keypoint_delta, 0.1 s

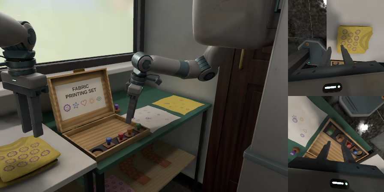R -52 406 860, -19 98 3, -16 0 -99, 46. L -310 299 538, 0 100 0, -87 0 49, 40. Base. Camera 502, 1 33 94, 100 -3 0

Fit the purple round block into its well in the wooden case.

R502486567486500499499498489 L500500500 B500500500
